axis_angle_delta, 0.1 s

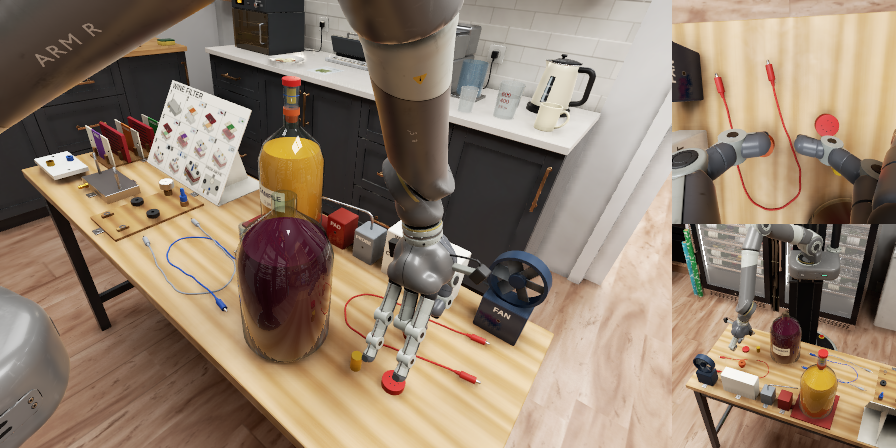R 532 -369 113, 0 -25 -97, -93 35 -9, 24, tips 0 -26 157, 30 124 158, 0 21 159, -30 124 158. Base. Camera 46 -366 610, 78 29 -56, 39 -92 6

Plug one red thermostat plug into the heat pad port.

position: 0.1 -0.1 -0.2; rotation: 0.73 0.69 -0.01 0.2; gripper: 2.3; thumb: 0.0 0.1 0.1; index: 0.0 0.2 -0.2; middle: 0.0 0.2 0.1; ring: 0.0 0.2 -0.2
base: 2.4 -0.1 -4.3
